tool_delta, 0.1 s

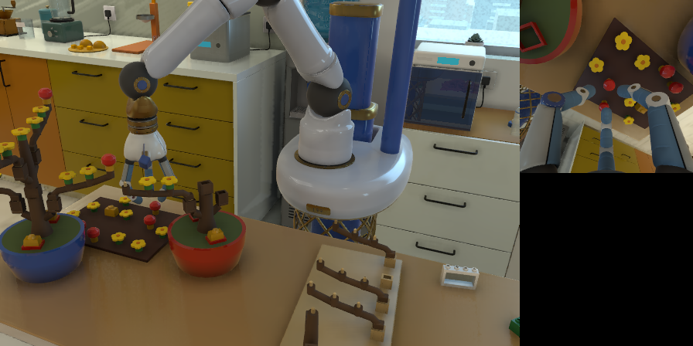R -234 484 925, 0 100 1, -95 0 31, 38, tips 0 -27 147, 23 14 147, -23 14 147. Base. Camera 585, 1 42 91, 100 -1 0

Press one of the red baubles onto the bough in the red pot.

R496510523499500493499t500500500i500500500m500500500 B500500500
